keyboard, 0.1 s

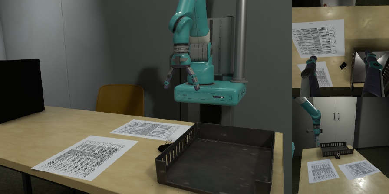R 132 137 935, 1 100 0, 89 -1 -45, 106, tips 0 -63 122, 10 62 123, -10 62 123. Camera 323, -1 18 98, 100 3 0

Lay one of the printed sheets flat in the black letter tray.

> a20 f8 w9
